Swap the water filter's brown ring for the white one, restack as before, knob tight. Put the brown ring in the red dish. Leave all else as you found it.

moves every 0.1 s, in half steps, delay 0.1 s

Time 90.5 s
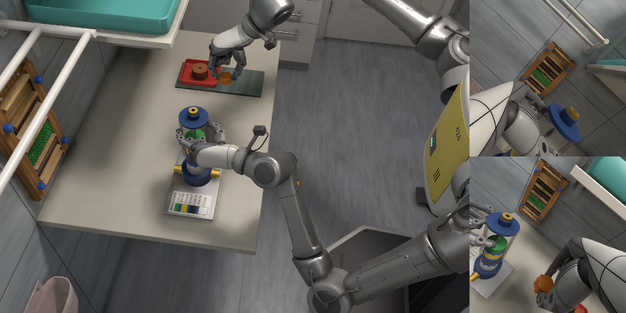C552 R496694470500600500400500502015t515529634i516572635m507548568r489546560e579653535 L479705431461520590592499540045t512491634i517409636m507451567r489453560e565751345

Rt498518495 L504514499t499479498
Rt498518495 Lt499479498
Rt498518495 L502498499t499479498
Rt498518495 Lt499479498
Rt498518495 Lt499479498
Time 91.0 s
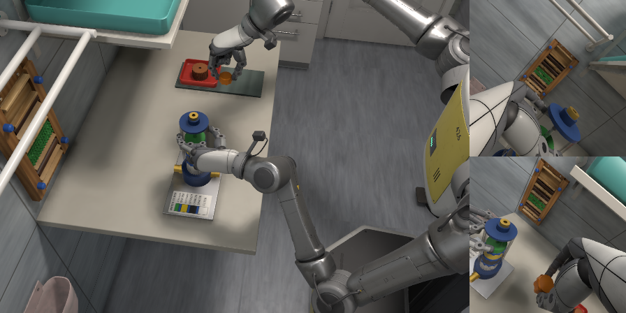C552 R496694470500600500400500502015t515529634i516572635m507548568r489546560e579653535 L479708431461520590592499540045t512491634i517409636m507451567r489453560e568754345

Rt498518495 L501498497t499479498
Rt498518495 Lt499479498
Rt498518495 L501500497t499479498
Rt498518495 Lt499479498
Rt498518495 L502500499t499479498
Rt497518495 L502500499t499479498
Rt497518495 L502502499t499479498
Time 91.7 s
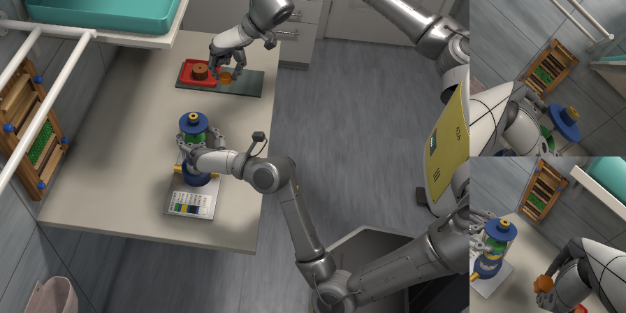C552 R496694470500600500400500502015t515529634i516572635m507548568r489546560e579653535 L479709431461520590592499540045t512491634i517409636m507451567r489453560e568754345

Rt497518495 L502502499t499479498
Rt497518495 L502502499t499479498
Rt497518495 L503502497t499479498
Rt497518495 L503504497t499479498
Rt497518495 L502506499t499479498
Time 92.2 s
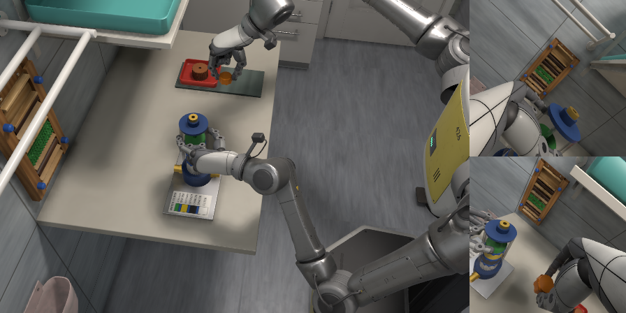C552 R496694470500600500400500502015t515529634i516572635m507548568r489546560e579653535 L479710431461520590592499540045t512491634i517409636m507451567r489453560e569754345

Rt497518495 L502508499t499479498
Rt497518495 L502508499t499479498
Rt497518495 L502508499t499479498
Rt497518495 L502508499t499479498
Rt497518495 L504508499t499479498
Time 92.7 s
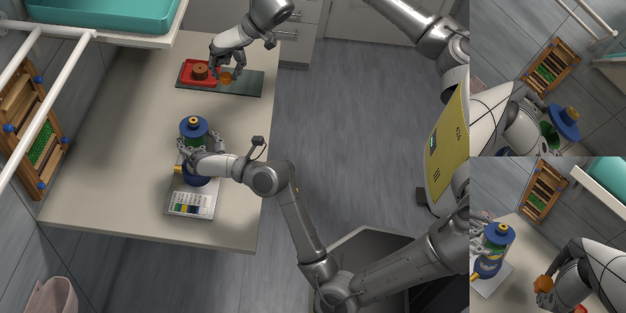C552 R496694470500600500400500502015t515529634i516572635m507548568r489546560e579653535 L478713431461520590592499540045t512491634i517409636m507451567r489453560e570756345

Rt497518495 L503508497t499479498
Rt497518495 L501508497t499479498
Rt497518495 L502508499t499479498
Rt497518495 L502508499t499479498
Rt497518495 L502508499t499479498
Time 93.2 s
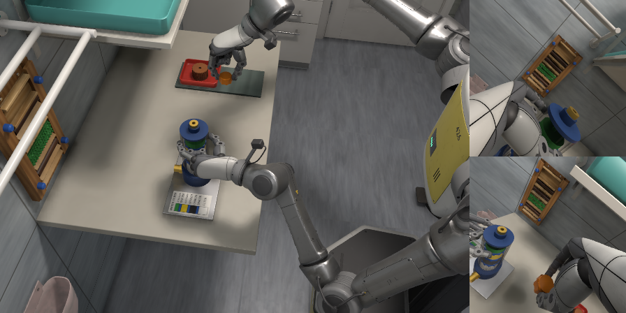C552 R496694470500600500400500502015t515529634i516572635m507548568r489546560e579653535 L479715431461520590592499540045t512491634i517409636m507451567r489453560e572757345

Rt497518494i504481494 L501506497t499479498
Rt496518494 L501508497t499479498e501500496
Rt496518495 L502508499t499479498e501500496
Rt496518495 L502508499t499479498
R502498499t496518495 L502508499t499479498
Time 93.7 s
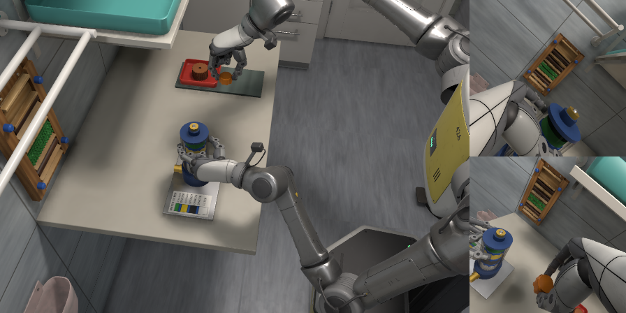C552 R497694470500600500400500502015t515529633i518572635m507548568r489546560e579653535 L479718431461520590592499540045t512491634i517409636m507451567r489453560e573758345

Rt496519495 L504508499t499479498
Rt497519495 L504508499t499479498
Rt497519495i501482495 L502506499t499479498
Rt497519495 Lt499479498
Rt497519495 L501500497t499479498
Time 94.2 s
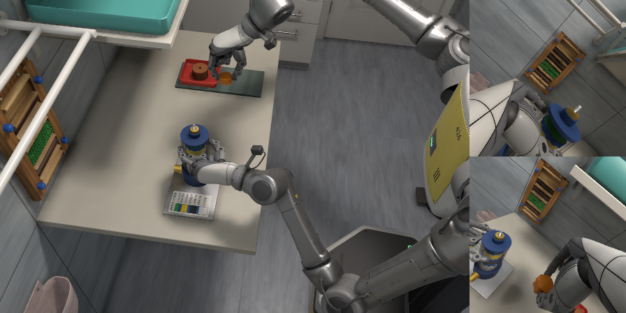C552 R496694470500600500400500502015t515529634i518572635m507548568r489546560e579653535 L479721431461520590592499540045t512491634i517409636m507451567r489453560e575759345

Rt497518495 Lt499479498
Rt497518495i503481494 Lt499479498
R501498496t497518495 Lt499479498
R495498485t497518495 Lt499479498
R486498469t497519494 Lt499479498
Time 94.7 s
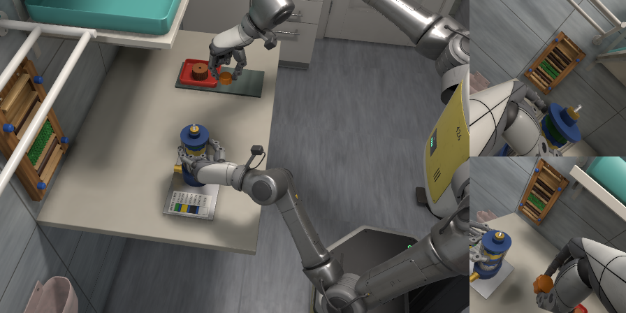C552 R496694470500600500400500502015t515529634i517572635m507548568r489546560e579653535 L479721431461520590592499540045t512491634i517409636m507451567r489453560e575759345

R471498442t497519494 Lt499479498
R460500418t497519494 Lt499479498
R453500404t497518495 Lt499479498
R452500402t497518495 Lt499479498
R454500406t497518495 Lt499479498
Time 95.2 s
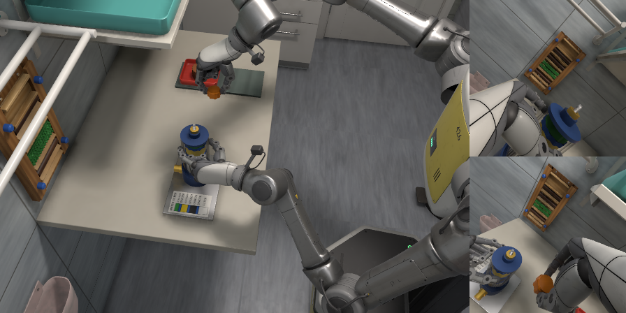C552 R488694454501600500400501502015t515529634i517572635m507548568r489546560e568653520 L479721431461520590592499540045t512491634i517409636m507451567r489453560e575759345

R459500414t497518495 Lt499479498
R470504436t498518495 Lt499479498
R482510462t498519495 Lt499479498
R493516483t498519495 Lt500479498
R501518496t498519495 Lt500479498
